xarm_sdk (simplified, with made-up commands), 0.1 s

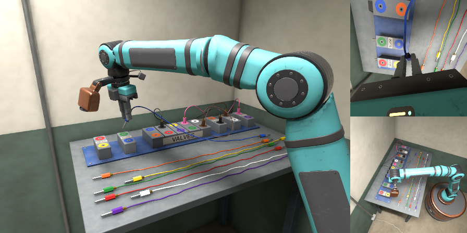R 801 258 177, 4 -13 -99, -95 -30 0, 14. Base. Camera 11 512 452, 82 -48 -32, -50 -86 0
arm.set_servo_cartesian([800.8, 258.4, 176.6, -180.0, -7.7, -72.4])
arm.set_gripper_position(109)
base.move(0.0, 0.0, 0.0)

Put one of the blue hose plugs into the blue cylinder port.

arm.set_servo_cartesian([813.0, 258.4, 181.7, -180.0, -18.0, -66.8])
arm.set_gripper_position(1)
base.move(0.1, 0.0, 0.0)
